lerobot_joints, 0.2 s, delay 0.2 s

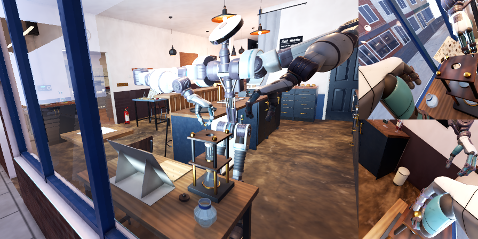R joints 99 38 -99 124 96 -44 -19, 439 79 1077, -1 5 -100, -17 98 5, 12, tips 23 45 151, 33 79 154, 8 76 153. L joints 34 109 -39 128 129 -21 -40, 487 393 1155, 19 -17 -97, -74 63 -26, 68, tips 21 -14 153, 34 -102 155, 9 -102 154. Torso joints 554. Base. Camera 1310 658 1338, -73 -65 -22, -65 76 -6
{"right_j1.pos": 99.3, "right_j2.pos": 37.7, "right_j3.pos": -98.9, "right_j4.pos": 123.5, "right_j5.pos": 96.2, "right_j6.pos": -44.1, "right_j7.pos": -19.2, "right_grip.pos": 10, "right_thumb_x.pos": 22.6, "right_thumb_y.pos": 45.2, "right_thumb_z.pos": 151.2, "right_index_x.pos": 33.2, "right_index_y.pos": 78.8, "right_index_z.pos": 153.8, "right_middle_x.pos": 8.2, "right_middle_y.pos": 75.9, "right_middle_z.pos": 153.4, "left_j1.pos": 33.6, "left_j2.pos": 108.9, "left_j3.pos": -39.0, "left_j4.pos": 127.6, "left_j5.pos": 129.2, "left_j6.pos": -20.5, "left_j7.pos": -40.4, "left_grip.pos": 57, "left_thumb_x.pos": 21.3, "left_thumb_y.pos": -14.0, "left_thumb_z.pos": 153.2, "left_index_x.pos": 33.6, "left_index_y.pos": -102.0, "left_index_z.pos": 154.6, "left_middle_x.pos": 8.7, "left_middle_y.pos": -102.2, "left_middle_z.pos": 154.5, "t1.pos": 554.0, "forward.pos": 0.0, "left.pos": 0.0, "turn_left.pos": 0.0}

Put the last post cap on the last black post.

{"right_j1.pos": 98.9, "right_j2.pos": 37.6, "right_j3.pos": -99.1, "right_j4.pos": 123.3, "right_j5.pos": 95.9, "right_j6.pos": -44.0, "right_j7.pos": -19.4, "right_grip.pos": 0, "right_thumb_x.pos": 23.7, "right_thumb_y.pos": 61.4, "right_thumb_z.pos": 145.1, "right_index_x.pos": 31.7, "right_index_y.pos": 69.1, "right_index_z.pos": 150.7, "right_middle_x.pos": 8.0, "right_middle_y.pos": 67.5, "right_middle_z.pos": 150.2, "left_j1.pos": 33.6, "left_j2.pos": 108.9, "left_j3.pos": -38.9, "left_j4.pos": 127.6, "left_j5.pos": 129.1, "left_j6.pos": -20.5, "left_j7.pos": -40.3, "left_grip.pos": 57, "left_thumb_x.pos": 21.3, "left_thumb_y.pos": -14.1, "left_thumb_z.pos": 153.3, "left_index_x.pos": 33.6, "left_index_y.pos": -102.2, "left_index_z.pos": 154.6, "left_middle_x.pos": 8.6, "left_middle_y.pos": -102.2, "left_middle_z.pos": 154.5, "t1.pos": 554.0, "forward.pos": -0.1, "left.pos": 0.0, "turn_left.pos": 0.0}
